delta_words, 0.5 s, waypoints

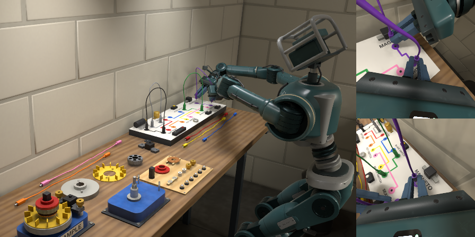R 147 629 2135, -63 63 -46, -58 1 81, 11. L 225 629 2092, -21 65 73, 96 2 27, 11. Base. Camera 1523, 2 34 94, 100 -6 0

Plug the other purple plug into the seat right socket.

R right 5 down 10 close 11 L left 3 down 8 away 1 tipright 1 close 10 B499500500
